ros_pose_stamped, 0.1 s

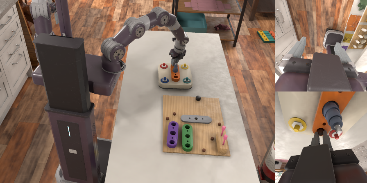R 460 -486 74, 20 17 -97, -65 76 0, 15. L 436 353 288, 0 0 -100, 0 -100 0, 94. Base. Camera -1220 -594 1219, 75 16 -64, 22 -98 1
right_pose: {position: {x: 0.4598, y: -0.4859, z: 0.0742}, orientation: {x: -0.345, y: 0.930, z: 0.045, w: 0.122}}
right_gripper: {position: 0.0148}
left_pose: {position: {x: 0.4356, y: 0.3533, z: 0.2875}, orientation: {x: 1.000, y: 0.000, z: -0.001, w: 0.000}}
left_gripper: {position: 0.0940}
base: {forward: 0.0000, left: 0.0000, turn_left: 0.000}

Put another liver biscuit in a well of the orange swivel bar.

right_pose: {position: {x: 0.4595, y: -0.4859, z: 0.0740}, orientation: {x: -0.345, y: 0.930, z: 0.045, w: 0.122}}
right_gripper: {position: 0.0298}
left_pose: {position: {x: 0.4354, y: 0.3532, z: 0.2876}, orientation: {x: 1.000, y: 0.000, z: -0.001, w: 0.000}}
base: {forward: 0.0000, left: 0.0002, turn_left: 0.000}
